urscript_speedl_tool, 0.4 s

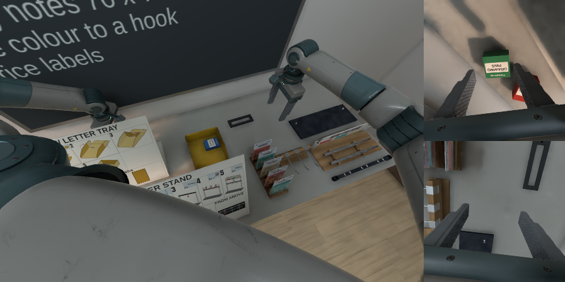R 279 600 500, 1 100 0, -32 1 95, 90. L -459 716 458, -19 97 14, -17 10 -98, 68. Base. Head 23 60. Camera 780, 0 87 50, 100 0 0

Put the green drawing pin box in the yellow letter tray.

speedl(in_tool([0.000, 0.000, 0.000, 0.00, 0.00, 0.00]), a=5) # right
rq_move(76) # right
speedl(in_tool([0.016, 0.007, 0.078, 0.00, 0.00, 0.00]), a=5) # left
rq_move(119) # left
set_base([0.000, 0.000, 0.000])
set_head([0.00, 0.00])
